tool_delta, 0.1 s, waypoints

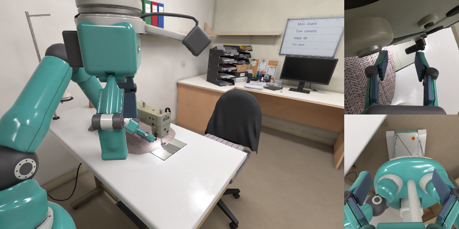R -64 120 206, 0 100 0, 9 0 -100, 96. L -94 439 705, 82 57 -4, 33 -53 -78, 46. Camera 1299, 1 40 92, 100 -2 0

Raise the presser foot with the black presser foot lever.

R500500500 L501511513501500500466
